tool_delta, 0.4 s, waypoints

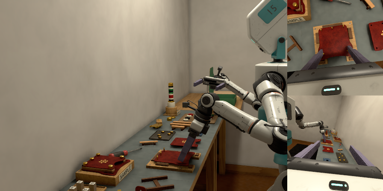R 364 246 1787, -54 7 -84, -84 -15 52, 128. L 157 456 1231, -40 91 15, 35 0 94, 106. Base. Camera 1338, -1 16 99, 100 4 0

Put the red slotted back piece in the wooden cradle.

R500500500 L496500506500500500486
